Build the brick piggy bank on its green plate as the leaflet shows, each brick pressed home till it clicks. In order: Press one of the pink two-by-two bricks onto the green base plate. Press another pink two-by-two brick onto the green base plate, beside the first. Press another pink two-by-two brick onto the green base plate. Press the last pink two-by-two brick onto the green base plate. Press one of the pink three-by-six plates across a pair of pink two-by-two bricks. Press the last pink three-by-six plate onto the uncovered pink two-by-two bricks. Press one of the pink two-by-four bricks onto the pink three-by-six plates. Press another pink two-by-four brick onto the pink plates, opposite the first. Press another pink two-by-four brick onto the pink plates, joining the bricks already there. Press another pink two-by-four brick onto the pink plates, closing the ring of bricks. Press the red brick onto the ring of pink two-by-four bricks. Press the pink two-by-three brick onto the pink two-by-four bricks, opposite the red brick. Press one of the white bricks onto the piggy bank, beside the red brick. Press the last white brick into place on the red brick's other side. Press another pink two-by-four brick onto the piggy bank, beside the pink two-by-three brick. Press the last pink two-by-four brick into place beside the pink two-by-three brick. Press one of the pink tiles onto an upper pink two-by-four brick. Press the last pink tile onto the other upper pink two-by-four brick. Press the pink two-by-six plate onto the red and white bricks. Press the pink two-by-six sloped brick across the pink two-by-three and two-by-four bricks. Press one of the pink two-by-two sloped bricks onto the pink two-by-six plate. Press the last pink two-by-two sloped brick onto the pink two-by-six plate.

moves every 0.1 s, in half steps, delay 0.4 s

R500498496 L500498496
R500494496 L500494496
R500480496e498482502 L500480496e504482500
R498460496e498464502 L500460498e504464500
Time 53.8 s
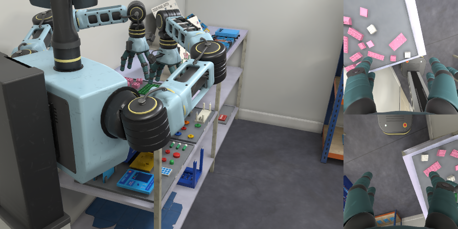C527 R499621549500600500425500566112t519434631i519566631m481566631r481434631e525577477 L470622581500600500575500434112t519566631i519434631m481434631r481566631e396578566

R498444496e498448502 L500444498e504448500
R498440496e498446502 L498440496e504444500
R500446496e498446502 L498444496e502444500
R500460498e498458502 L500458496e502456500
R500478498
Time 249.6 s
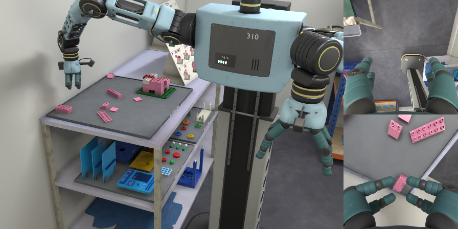C527 R399656609501600500508500400019t519482609i519517609m481517609r481482609e439555564 L565604411500600500410500543112t519566631i519434631m481434631r481566631e633560445

R496520501e505514519
Re502506514
hold
R502500502500500502500
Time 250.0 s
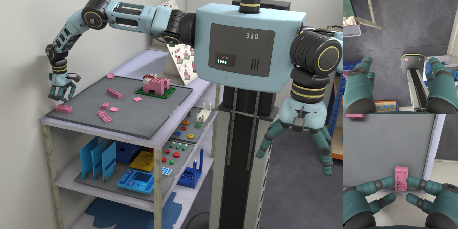C527 R388669608501600500468500405019t519482609i519517609m481517609r481482609e439567575 L565604411500600500410500543112t519566631i519434631m481434631r481566631e633560445

hold
hold
hold
hold
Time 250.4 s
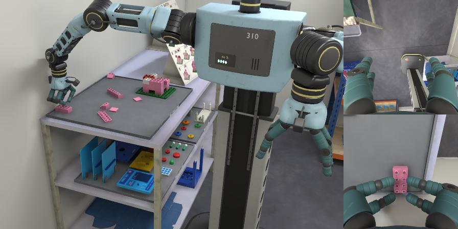C527 R387671608501600500466500406019t519482609i519517609m481517609r481482609e439569578 L565604411500600500410500543112t519566631i519434631m481434631r481566631e633560445

hold
R502496500
hold
hold
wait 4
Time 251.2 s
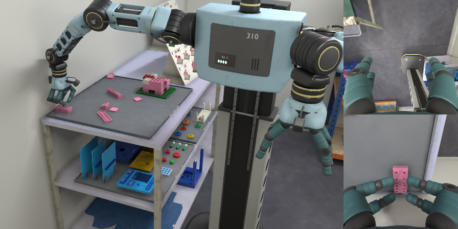C527 R387671608500600500466500406019t519482609i519517609m481517609r481482609e439568577 L565604411500600500410500543112t519566631i519434631m481434631r481566631e633560445

hold
hold
R504510501
R503520504
R503526504
R503524504e506522525
R502516502
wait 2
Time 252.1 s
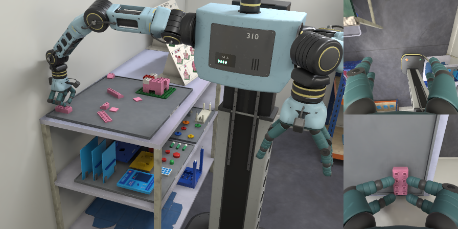C527 R387674608500600500466500406019t519482609i519517609m481517609r481482609e439571579 L565604411500600500410500543112t519566631i519434631m481434631r481566631e633560445

hold
hold
R502498500498502500500t500505500i500496500m500496500r500505500
hold
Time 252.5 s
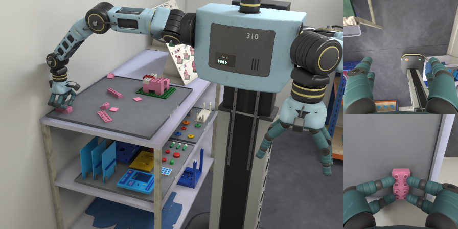C527 R387676608500600500466500406019t519482609i519517609m481517609r481482609e440572581 L565604411500600500410500543112t519566631i519434631m481434631r481566631e633560445

Rt500500499i500500501m500496500
Rt500502497i500497498m500498498r500501498
Rt500503497i500496497m500496497r500502498
Ri500495497m500496497r500503497
Rt500503499i500495497m500495497r500505497
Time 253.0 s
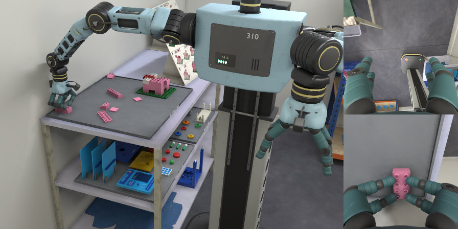C527 R387676608500600499465499406017t519483610i519516610m481516609r481486609e440572582 L565604411500600500410500543112t519566631i519434631m481434631r481566631e633560445

R505496503t500504499m500494497
R513478508t500504498i500494496m500494496r500506496
R529456518t500505498i500493496m500493496
R558428533t500505497r500507495
R588408553i500492495m500492495r500508495
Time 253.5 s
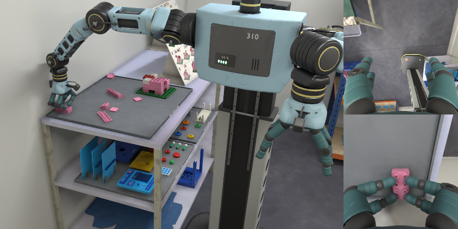C527 R387676608500600499465499406015t519485608i519515608m481515609r481485609e440572582 L565604411500600500410500543112t519566631i519434631m481434631r481566631e633560445

R615400573500502500500t500506496i500491494
R633406584500504500500i500490494m500491495r500509495
R644436588t500507495i500490493m500491494r500508495
R646466590i500489492r500509494
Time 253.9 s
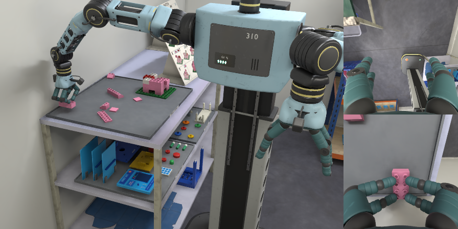C527 R393669611500600499465499406014t519485608i519515609m481515609r481485608e440565578 L565604411500600500410500543112t519566631i519434631m481434631r481566631e633560445

R646488590499502496500i500488492m500490493
R646498588
R648500587e509514541
R648500585502502498500
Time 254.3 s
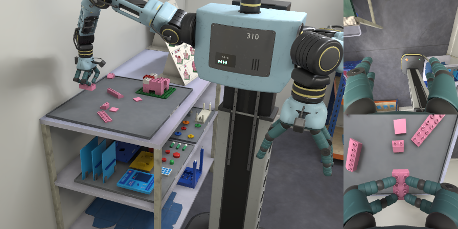C527 R415655625498600499464499407014t519485608i519515609m481514609r481486608e444549576 L565604411500600500410500543112t519566631i519434631m481434631r481566631e633560445

R648500585
R646502586e490580536
R644502586500502498500e483624533
R642500588e490660538 L502498502
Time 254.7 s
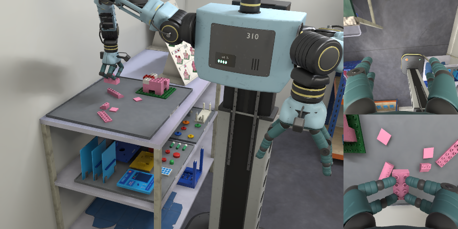C527 R439654640499600499463499407014t519485608i519515609m481514608r481486608e447547584 L565604411500600500410500543112t519566631i519434631m481434631r481566631e633560445

R640500589502502500500e517666554
R635502583e545640568
R621502574e558596568
R598504557502504502500t500508494i500488491e556556560
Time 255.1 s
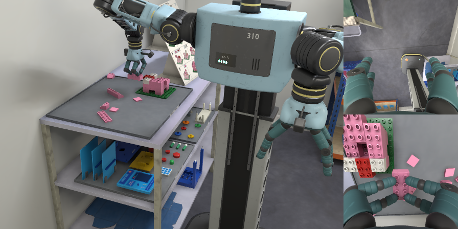C527 R464654654500600498461498408014t519485608i519515609m481514608r481486608e446559591 L565604411500600500410500543112t519566631i519434631m481434631r481566631e633560445

R563506536e539530538
R533508519
R513510506
R504508501
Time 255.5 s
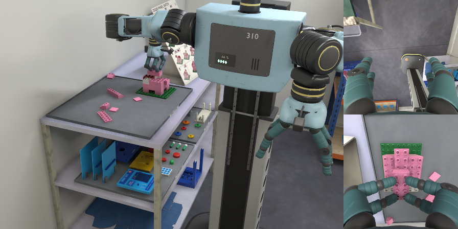C527 R486654668500600499461499408014t519485608i519515609m481514608r481486608e451584600 L565603411500600500410500543112t519566631i519434631m481434631r481566631e633560445

R502508500
hold
hold
hold
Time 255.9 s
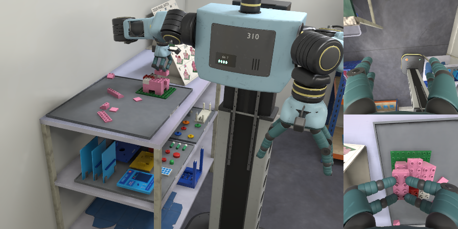C527 R492656672500600499460499408014t519485608i519515609m481514609r481486608e456588606 L565604411500600500410500543112t519566631i519434631m481434631r481566631e633560445

hold
hold
hold
hold
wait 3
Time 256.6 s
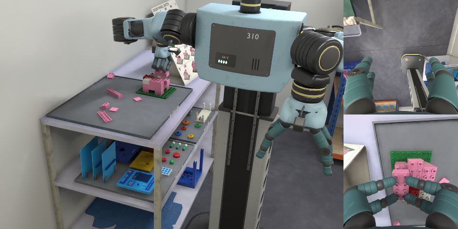C527 R492657672500600500460499408014t519485608i519515609m481514609r481486608e456589606 L565604411500600500410500543112t519566631i519434631m481434631r481566631e633560445

R500502500
hold
Ri500487490r500509495
hold
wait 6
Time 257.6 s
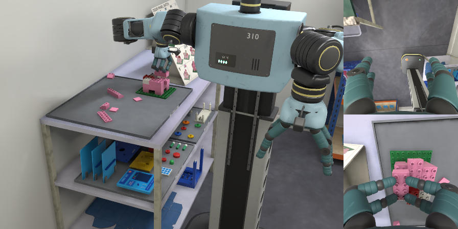C527 R491657672500600500460499408014t519485608i519515609m481514609r481486608e456589606 L565604411500600500410500543112t519566631i519434631m481434631r481566631e633560445

R506500501497500496500
R510502500495500495500
R508500501495500495500
R504502501
R502512502
R502524500
R500526498
R498520498
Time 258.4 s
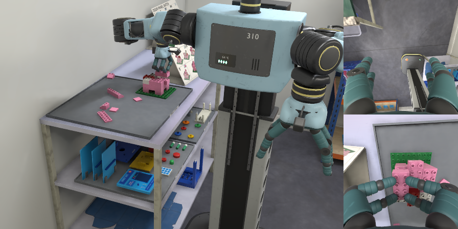C527 R492657672502600497460499408014t519485608i519515609m481514609r481486608e457589606 L565604411500600500410500543112t519566631i519434631m481434631r481566631e633560445

R498512498
hold
R500504500
R502504502
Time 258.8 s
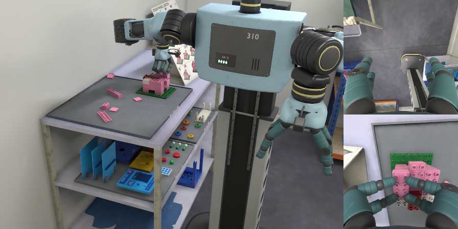C527 R492660671503600497460498408014t519485608i519515609m481514609r481486608e458590606 L565604411500600500410500543112t519566631i519434631m481434631r481566631e633560445

R502512502
R502520500t500508493m500490494r500508496
R502528500500500498500
R502534500
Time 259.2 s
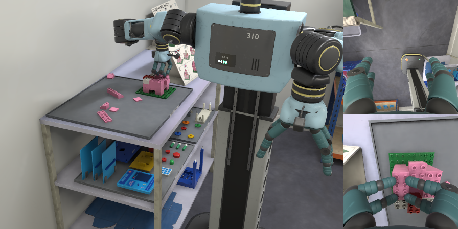C527 R492662671503600497460498408014t519485608i519515609m481514609r481486608e458590606 L565604411500600500410500543112t519566631i519434631m481434631r481566631e633560445

R502534502t500508496i500488493m500490493r500510493
hold
hold
hold
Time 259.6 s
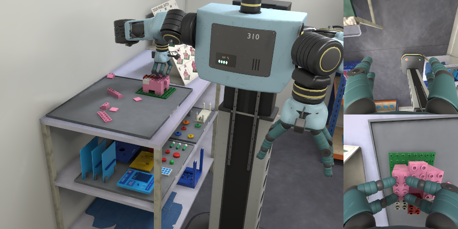C527 R492663671503600498460499408014t519485607i519515608m481514608r481486608e458591606 L565604410500600500410500543112t519566631i519434631m481434631r481566631e633560445

R502514500t500504498i500494497m500495497r500505497
R502502500t500499500i500499500m500500501r500500501
R502494500i500501500m500501500r500499500
R502488500
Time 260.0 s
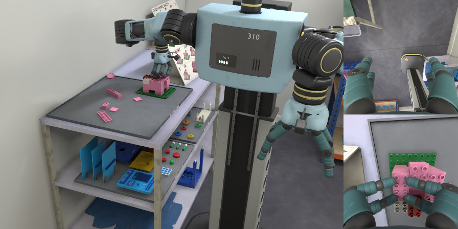C527 R492664671504600498460499408015t519485607i519515607m481514607r481486607e458591607 L566604410500600500410500543112t519566631i519434631m481434631r481566631e633560445

R502476500
R502466500
R502472500t500500501m500501501r500498501
Rt500499501i500501501m500502501
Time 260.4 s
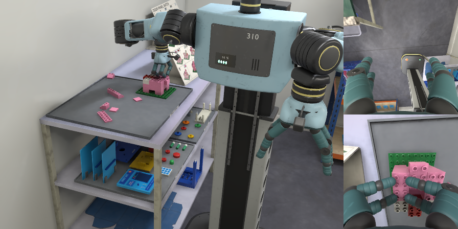C527 R492663671504600497460499408016t519484607i519516608m481515608r481486607e458591606 L565603411500600500410500543112t519566631i519434631m481434631r481566631e633561445

Rr500498501
Rt500499501m500502501r500498501
Rt500499501i500501501
R500498500t500493501i500507501m500507501r500493501
